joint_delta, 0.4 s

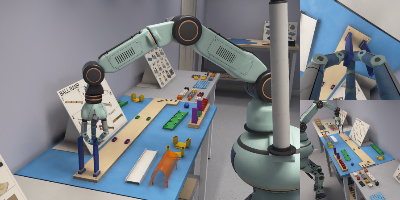R joints -28 44 69 -4 59 31, 536 297 147, 0 2 -100, 100 -2 0, 2, tips 0 -12 146, 7 5 144, -5 5 144. Torso joints 272. Base. Camera -7 1372 679, 28 -91 -30, -95 -30 2

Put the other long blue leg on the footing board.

R501504500500498500523t500528482i474484477m526483475 B500500500
